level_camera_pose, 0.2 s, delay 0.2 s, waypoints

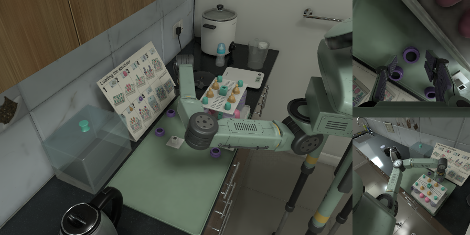R 23 792 1010, 0 100 0, 28 0 -96, 62. Base. Camera 1701, -1 64 77, 100 2 0
R506698503500600500528500404062 B500500500

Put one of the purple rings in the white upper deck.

R506703503500600501528501404062
